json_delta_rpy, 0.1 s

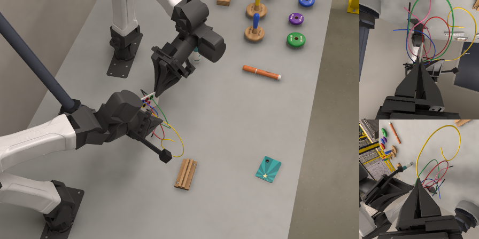R 279 -52 179, 21 75 -62, -29 -56 -78, 0. L 252 35 177, -46 -80 -38, 86 -51 6, 2. Camera 544 -771 1278, -16 55 -82, 97 23 -4

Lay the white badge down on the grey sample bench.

{"right": {"position": {"x": -1.3, "y": 1.9, "z": 0.1}, "rotation": {"roll": -0.2, "pitch": 0.1, "yaw": -0.1}}, "left": {"grip": 0.00}}
